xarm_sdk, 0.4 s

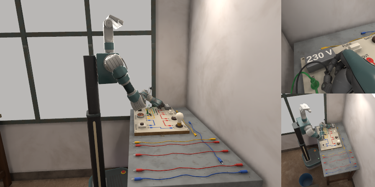R 532 152 846, 51 37 -78, 59 -80 1, 2, tips 19 34 106, 19 57 108, 7 45 63, -10 43 56, -22 42 51. Base. Camera -75 -1246 1323, 27 94 -22, 96 -28 -2
arm.set_servo_cartesian([532.3, 152.0, 845.7, 179.6, -38.9, 36.7])
arm.set_gripper_position(16)
arm.move_thumb(18.7, 34.1, 106.2)
arm.move_index(18.7, 56.9, 107.6)
arm.move_middle(6.6, 44.8, 62.7)
arm.move_ring(-9.9, 43.3, 56.1)
arm.move_little(-21.9, 41.7, 50.7)
base.move(0.0, 0.0, 0.0)

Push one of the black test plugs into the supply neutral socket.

arm.set_servo_cartesian([529.2, 151.7, 843.5, 179.4, -25.9, 36.8])
arm.set_gripper_position(0)
arm.move_thumb(18.7, 44.1, 102.2)
arm.move_index(20.7, 47.9, 102.6)
arm.move_middle(6.6, 45.5, 61.9)
arm.move_ring(-9.9, 43.3, 55.1)
arm.move_little(-21.6, 42.2, 50.2)
base.move(0.0, 0.1, 0.0)
